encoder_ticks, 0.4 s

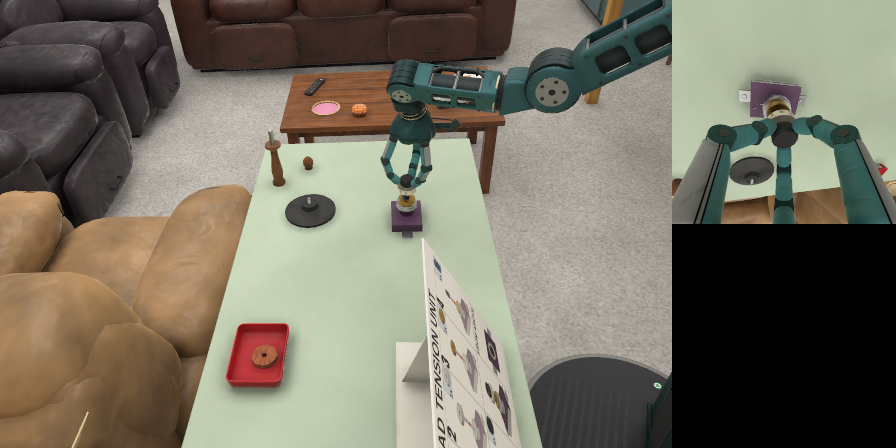R joints -3 45 46 -28 -93 -88, 605 8 119, 0 21 -98, 0 98 21, 26, tips 0 -19 152, 18 10 152, -22 12 152. Torso joints 813. Base. Camera 293 960 844, 36 -67 -65, -91 -41 -7
2011,2557,2574,1730,994,1052,26,0,-19,152,18,10,152,-22,12,152,813,0,0,2048

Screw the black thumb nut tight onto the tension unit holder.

2023,2641,2402,1874,833,1662,11,0,-6,146,2,2,143,-7,4,144,813,0,0,2048
